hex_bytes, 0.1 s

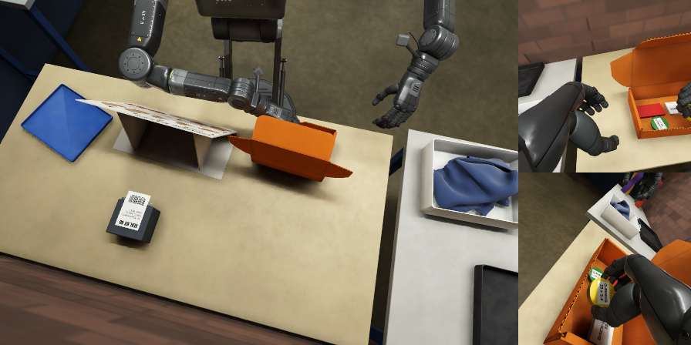R 70 938 477, 17 98 -4, 95 -18 -27, 47, tips 15 18 124, 21 80 125, 3 80 125, -12 72 122, -27 74 109. L 331 802 456, -48 88 -1, 7 5 100, 52, tips 15 -13 124, 21 -80 125, 4 -80 125, -13 -81 122, -27 -83 109. Base. Camera 1818, -2 95 32, 100 2 0

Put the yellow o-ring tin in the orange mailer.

7FB7FC8CC88A8067F8AA8800800800800800800800800800800800800800800800800800800800800800754800800800800800800800800800800800800800800800800800800
